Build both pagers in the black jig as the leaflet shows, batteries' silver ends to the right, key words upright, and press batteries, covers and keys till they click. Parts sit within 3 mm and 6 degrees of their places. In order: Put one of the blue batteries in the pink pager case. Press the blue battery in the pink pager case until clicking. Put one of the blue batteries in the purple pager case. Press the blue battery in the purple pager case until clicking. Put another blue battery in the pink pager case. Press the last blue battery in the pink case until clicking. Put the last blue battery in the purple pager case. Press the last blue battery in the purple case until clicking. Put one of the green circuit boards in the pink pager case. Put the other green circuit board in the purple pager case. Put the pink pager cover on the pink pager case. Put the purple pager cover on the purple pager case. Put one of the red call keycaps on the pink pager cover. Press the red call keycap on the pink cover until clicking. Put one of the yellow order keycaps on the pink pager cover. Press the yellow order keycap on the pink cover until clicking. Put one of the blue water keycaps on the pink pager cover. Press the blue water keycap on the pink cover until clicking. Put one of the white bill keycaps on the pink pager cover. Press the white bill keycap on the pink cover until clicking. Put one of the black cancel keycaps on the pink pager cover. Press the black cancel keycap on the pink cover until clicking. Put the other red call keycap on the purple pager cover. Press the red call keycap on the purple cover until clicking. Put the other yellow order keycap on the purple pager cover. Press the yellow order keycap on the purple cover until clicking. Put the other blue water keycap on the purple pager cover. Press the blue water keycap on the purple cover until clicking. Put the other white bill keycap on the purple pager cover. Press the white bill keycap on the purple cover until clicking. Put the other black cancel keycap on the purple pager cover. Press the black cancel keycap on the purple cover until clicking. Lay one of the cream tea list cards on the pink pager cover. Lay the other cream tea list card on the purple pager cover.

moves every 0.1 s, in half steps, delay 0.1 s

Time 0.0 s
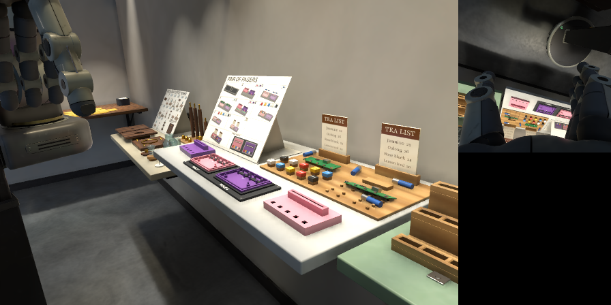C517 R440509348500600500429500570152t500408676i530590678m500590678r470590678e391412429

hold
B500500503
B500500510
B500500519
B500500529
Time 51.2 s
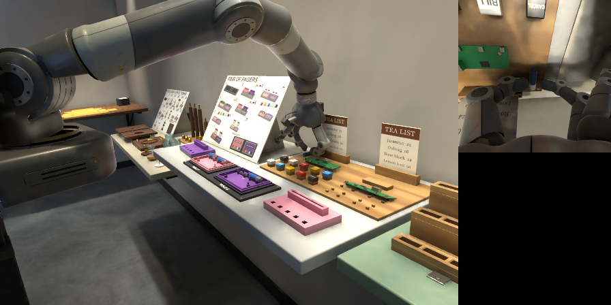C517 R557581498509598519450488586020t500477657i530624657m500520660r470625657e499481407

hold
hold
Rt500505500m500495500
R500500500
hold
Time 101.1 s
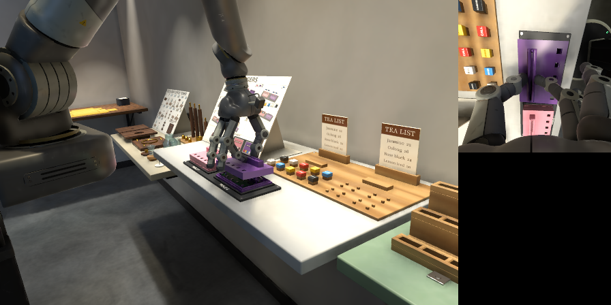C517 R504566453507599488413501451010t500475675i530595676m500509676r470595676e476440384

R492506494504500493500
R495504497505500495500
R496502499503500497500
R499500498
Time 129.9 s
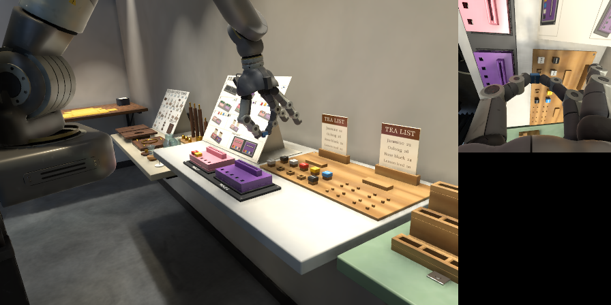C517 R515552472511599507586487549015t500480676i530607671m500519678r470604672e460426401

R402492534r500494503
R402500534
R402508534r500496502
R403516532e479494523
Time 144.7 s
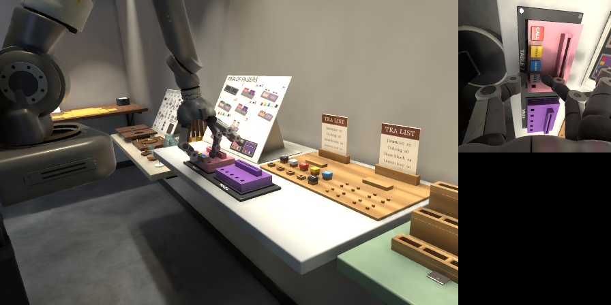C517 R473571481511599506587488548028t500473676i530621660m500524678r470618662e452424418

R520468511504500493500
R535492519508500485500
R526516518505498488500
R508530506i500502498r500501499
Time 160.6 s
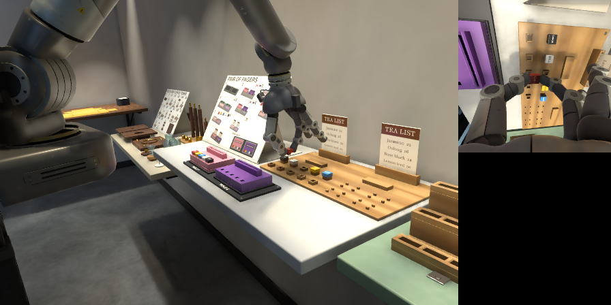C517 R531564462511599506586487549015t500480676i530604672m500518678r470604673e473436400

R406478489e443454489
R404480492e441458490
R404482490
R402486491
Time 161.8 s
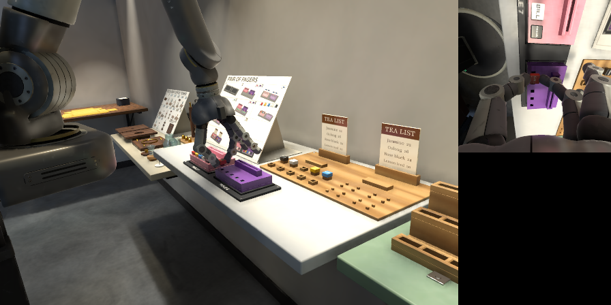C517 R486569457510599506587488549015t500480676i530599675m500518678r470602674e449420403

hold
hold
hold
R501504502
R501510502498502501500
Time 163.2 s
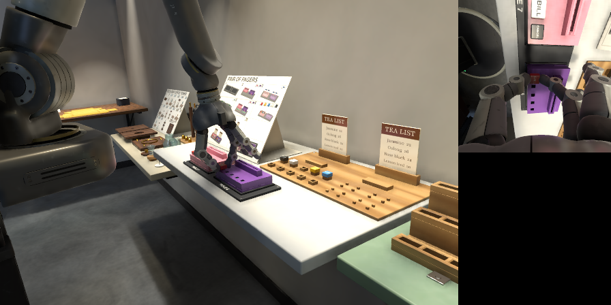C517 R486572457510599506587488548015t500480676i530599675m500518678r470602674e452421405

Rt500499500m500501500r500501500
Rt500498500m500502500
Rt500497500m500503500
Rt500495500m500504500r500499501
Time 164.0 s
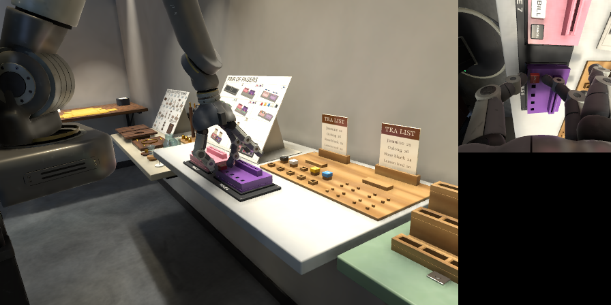C517 R486572457510599506587488548029t500473676i530611668m500525678r470612668e452421405

R500496500i500508493r500505495e504500491
R500476500r500505496
R504460501502500499500i500505496r500505496
R520468511506500490500r500509492
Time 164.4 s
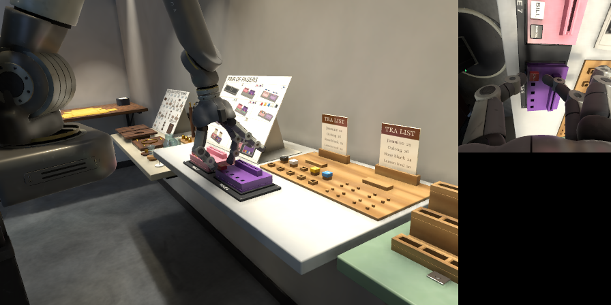C517 R487568457510599506587488548030t500472676i530616664m500525678r470617663e451421403

R535492519508500485500r500505496
R528516517506500490500i500505496r500503497
R510530506i500504496
R500534500i500503497r500501499
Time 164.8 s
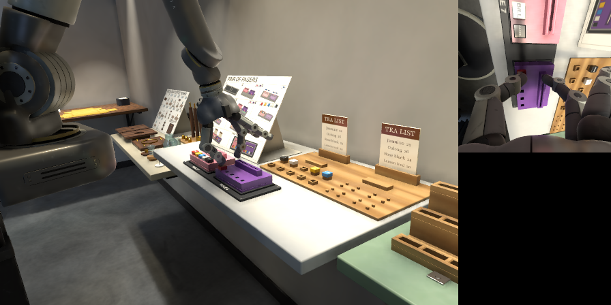C517 R491567460517598510586480548029t500473675i530622660m500526678r470623658e449420404

R504540501501500498500i500503497r500503497
R509538504t500495503i500504496
Rt500493505
Rt500491506m500496499
Rt500489507i500503497
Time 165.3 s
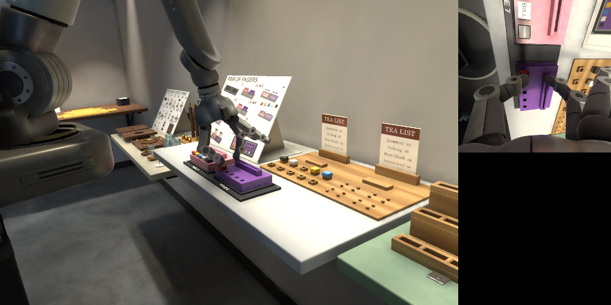C517 R490569460517598509586481548027t500478671i530622660m500529679r470622659e450420405

R512530505t500488507m500495499
R514508504t500487508m500494499
R514480504t500485508
R511450501t500487507i500503497m500498500
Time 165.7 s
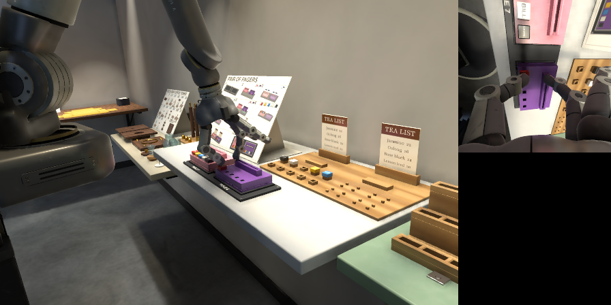C517 R491568460516598509586482548027t500476674i530621660m500526678r470622659e450420404

R512428497t500494502m500501500
R540444493t500504498r500504496
R576478491500500500500t500508496i500503497m500502500
R601502490499500504500e569530478
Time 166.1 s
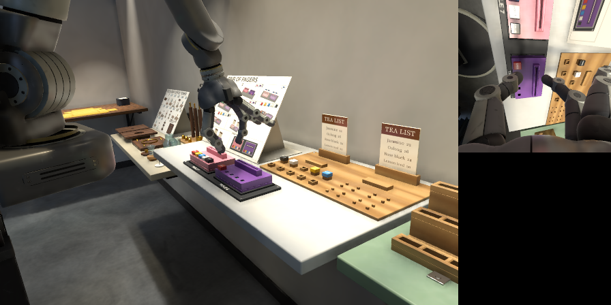C517 R496556460519598510585479548036t500465679i530620661m500524678r470622659e442416399

R602510487497500505500i500503497e579540479
R600512486497500503500i500503497
R601512488499500502500i500506495
R601514488499500502500
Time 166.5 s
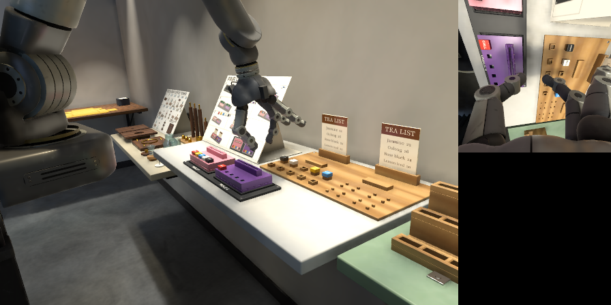C517 R517557457515599508586483548031t500472676i530618663m500526678r470622659e458424396

R600516486497500503500
R593520490499500502500
R583526491499500502500
R566534492
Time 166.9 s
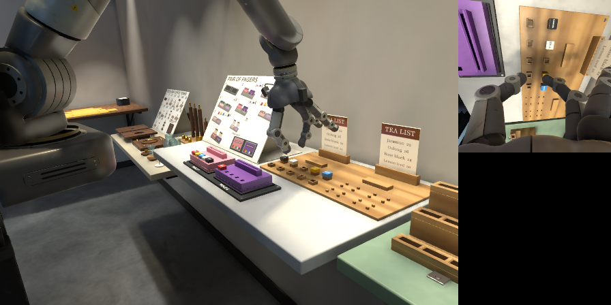C517 R539561455512599507587487548031t500472676i530624658m500526678r470622659e472435394

R550544494
R527550499499500498500e532538503
R508550500
R498542501
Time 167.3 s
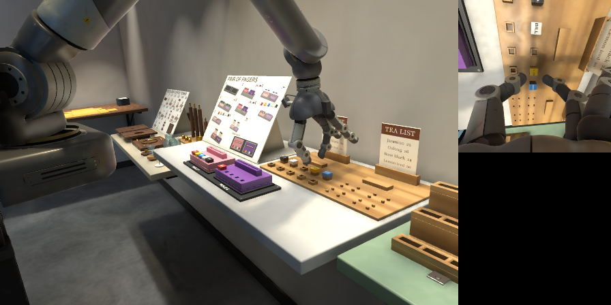C517 R550570453510599506587488549031t500472676i530624657m500526678r470622659e482446396

R498530501
R498518501500500500500
hold
hold
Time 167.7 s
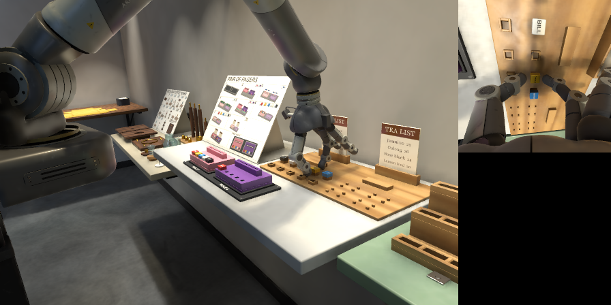C517 R550577453511599506587488549031t500472676i530624657m500526678r470622659e484449397

R500504500
R498506501
R498506501
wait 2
Rt500504500m500496500r500503498
hold
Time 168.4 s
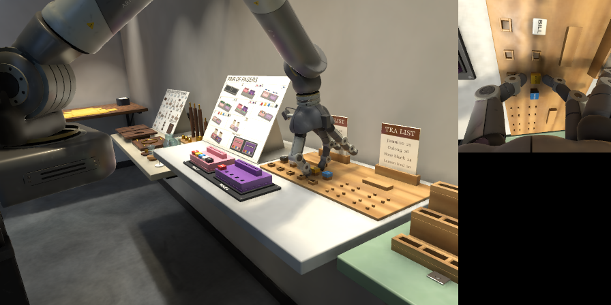C517 R550577453510599506587488549030t500473676i530624657m500526678r470622659e485449397

Rt500504500m500496500
Rt500504500m500496500
Rt500504500m500496500
Rt500504500m500496500
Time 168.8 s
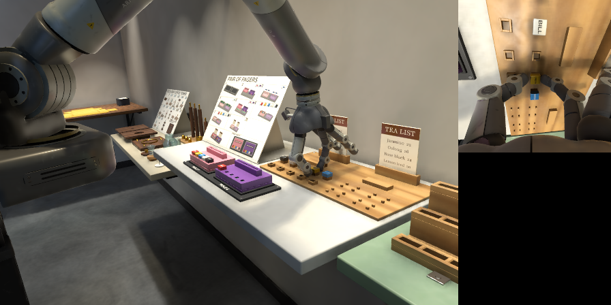C517 R550578453510599506587488549022t500476675i530624657m500521678r470624657e485449397

Rt500504500m500501500
Rt500504501
Rt500499500m500498499
Rt500501499i500499501m500492498r500498502
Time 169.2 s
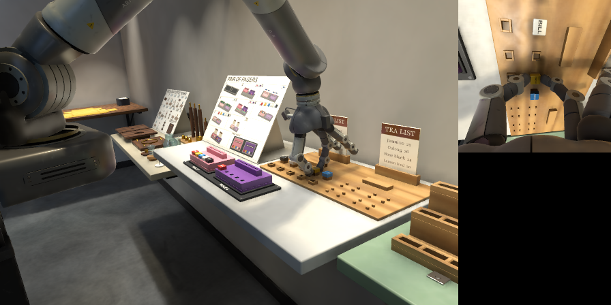C517 R550578453510599506587488549019t500480676i530624657m500522678r470625657e485449397

Rt500504498i500495504m500487496r500493506
Rt500505498i500490508
R498490499r500492506
R496468499i500492506m500491497r500492506
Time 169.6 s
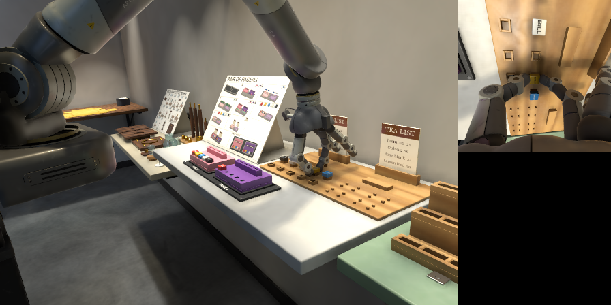C517 R550578454511599506587488549016t500479675i530618663m500518678r470619662e485449397

R486448496i500492506r500492506
R469438492i500492505r500492505
R449438488i500492505r500492505
R430444480i500493504r500492505
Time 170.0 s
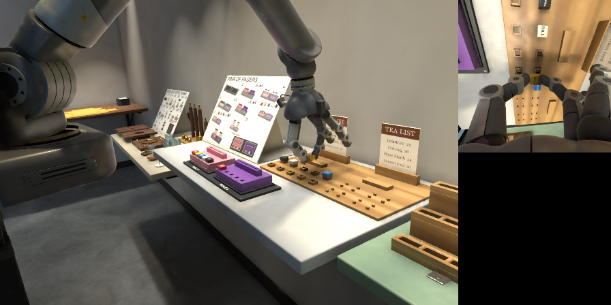C517 R545566452511599506586487549016t500479675i530608669m500518677r470609668e479442395

R415452480i500492504r500492505e435440477
R405462481i500493504r500492505
R398474485i500494503r500493503
R393486491t500506498i500494503
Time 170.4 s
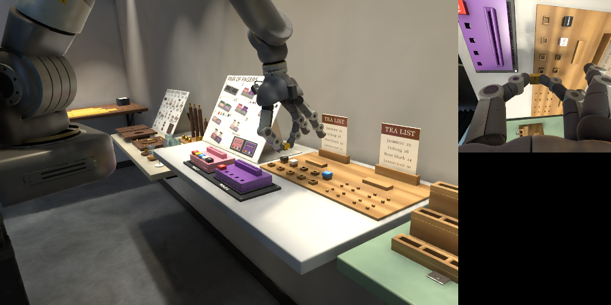C517 R526557448512599506586487549016t500479675i530600674m500518677r470600674e464429391

R393494495
R393498497r500497501
R395506505
R402518513
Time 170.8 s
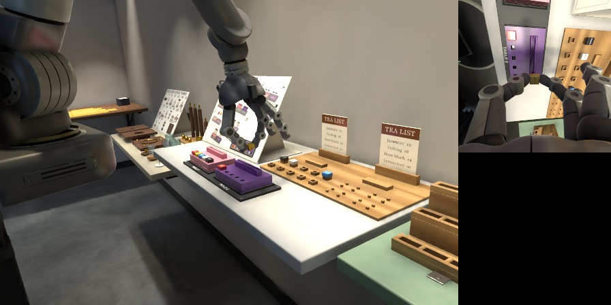C517 R503555447512599506587487548016t500479675i530595676m500518677r470596675e447418392

R427534521
R462554521e537516519
R488558516
R498546509
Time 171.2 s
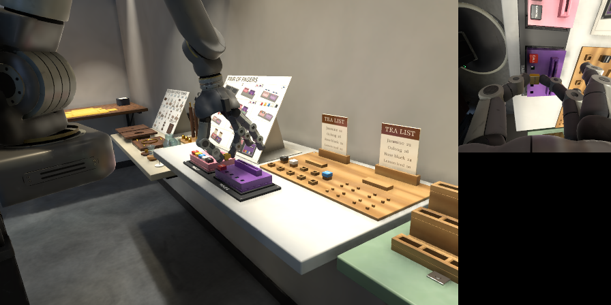C517 R490564451511599506587488549016t500479675i530595676m500518677r470595676e445417397

R499526502
R500510500
hold
R500500500
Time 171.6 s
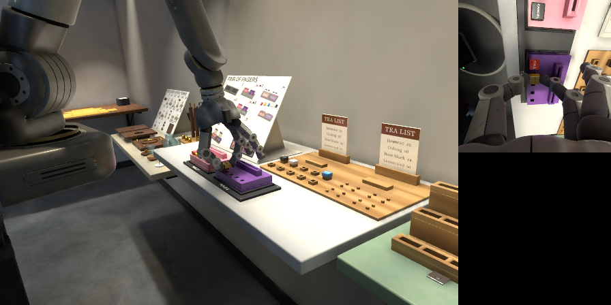C517 R490569452510599506587488549016t500480675i530595676m500518677r470595676e451420400

hold
hold
hold
R500504500
R500508500499500502500
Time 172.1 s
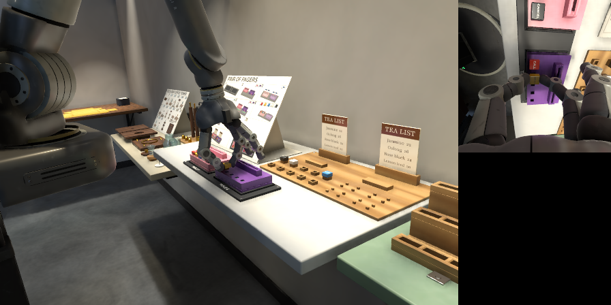C517 R489570452511599506587488549016t500480675i530595676m500518677r470595676e451420400

R500508500
R500508500
R500506500
R500506500
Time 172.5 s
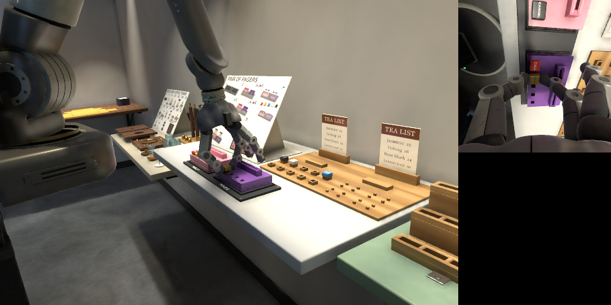C517 R489571452509599505587489549016t500480675i530595676m500518677r470595676e453421400

hold
R500502500
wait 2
Rt500503499m500496499
Rt500501500m500499500
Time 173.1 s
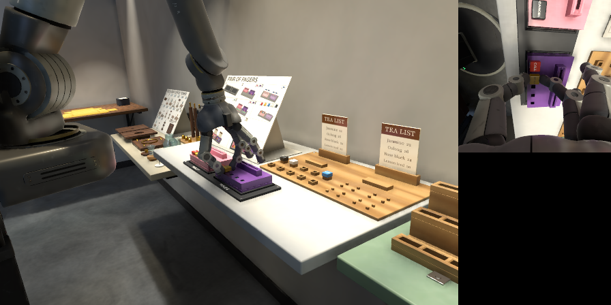C517 R489572452510599505587489549015t500479675i530595676m500518677r470595676e453422401

Rt500498500m500502500
Rt500497500m500503500
R500502500t500496500m500505500
Rt500496500
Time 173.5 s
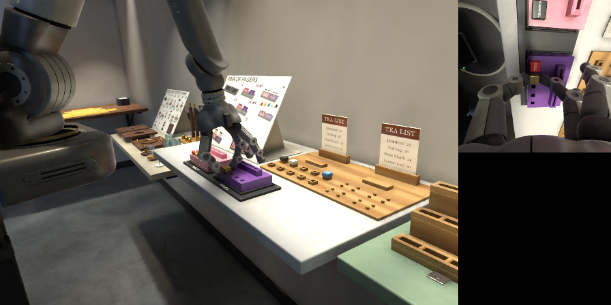C517 R489572452510599505587489549018t500477676i530595676m500519677r470595676e453422401

Rm500505501
Rm500505501
hold
Rm500504501
R500488500
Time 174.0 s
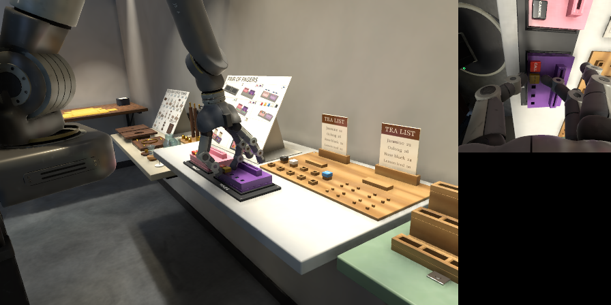C517 R489572452510599505587489549026t500474676i530595676m500523677r470595676e453422401

R500464500m500503501
R510460506503500495500i500512494m500501500r500512494
R529476515508500485500t500499500i500517491r500517491
R534502517508500485500i500519489m500499500r500521488
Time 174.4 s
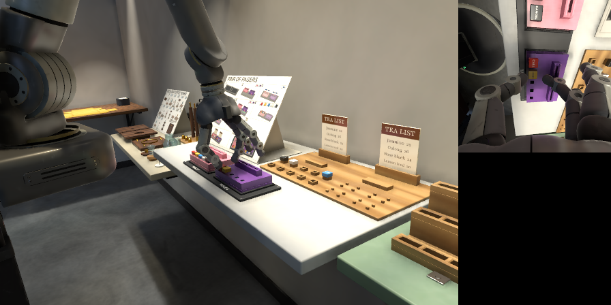C517 R490566452511599506586487549029t500474676i530597676m500526678r470596675e449419399

R520524511504500493500i500514490r500519487
R505532503i500509493r500513490
R502536501r500508493
R505538503501500498500t500495503i500505496
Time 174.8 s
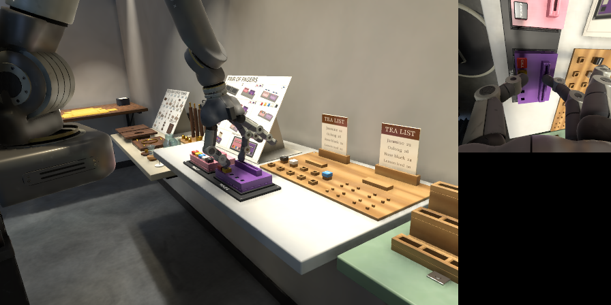C517 R494568454517598509585480548026t500476673i530615665m500525678r470620661e449420402

Rt500493505m500499500
Rt500491506i500505496
Rt500489507i500505496m500496500
Rt500487508i500505496
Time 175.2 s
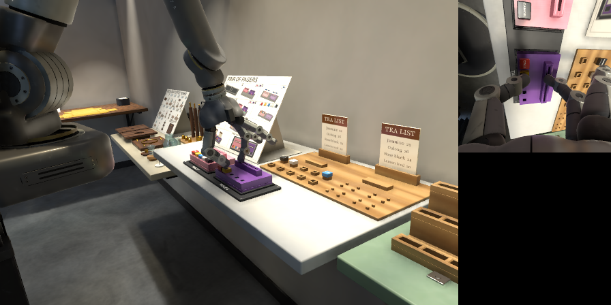C517 R493569454517598509585481548026t500479671i530618663m500529678r470623658e450420402

R512518505t500491505i500505495m500497499r500501499
R512492505t500495504i500502498m500493498r500498502
R511462503t500499502i500498502m500491497r500496504e469484478
R508430500t500503500i500495504m500491498r500493505
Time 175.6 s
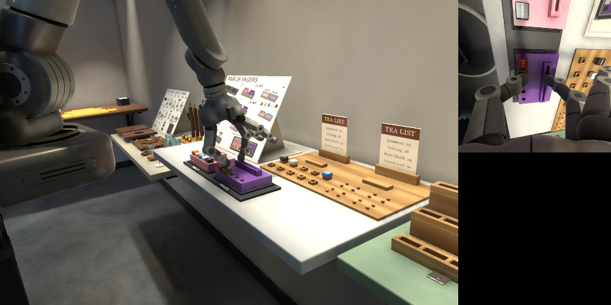C517 R495567454516598509586481548027t500475675i530621661m500525678r470623658e449420401

R527430492t500505499i500493505m500492498r500492506
R565464488500500500500t500498501i500506494m500505502r500505496
R596494485499500504500r500508494
R605508481499500504500t500496501
